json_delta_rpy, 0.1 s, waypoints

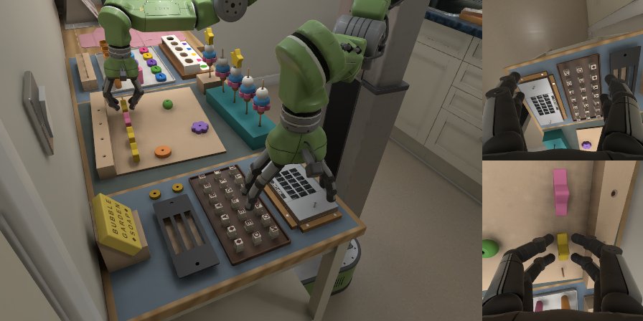R 603 -171 51, 12 0 -99, 99 2 12, 26, tips 18 -20 146, 18 21 146, -18 21 146, -18 -21 146. L 347 424 148, 0 0 -100, 98 -18 0, 126, tips 18 74 147, 18 -74 147, -18 -74 147, -18 74 147. Base. Camera 581 799 576, -27 -72 -64, -94 34 2

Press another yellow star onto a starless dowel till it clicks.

{"right": {"position": {"x": -0.1, "y": -0.3, "z": -3.5}, "rotation": {"roll": 0.0, "pitch": -0.1, "yaw": 0.0}, "grip": 0.21, "thumb": {"thumb_x": 0.0, "thumb_y": -0.7, "thumb_z": 1.0}, "index": {"index_x": 0.0, "index_y": -0.2, "index_z": 0.9}, "middle": {"middle_x": 0.0, "middle_y": -0.4, "middle_z": 1.0}, "ring": {"ring_x": 0.0, "ring_y": -0.4, "ring_z": 0.9}}, "left": {"position": {"x": 0.2, "y": 0.0, "z": -0.1}}, "base": {"forward": -0.2, "left": -0.1, "turn_left": 0.0}}
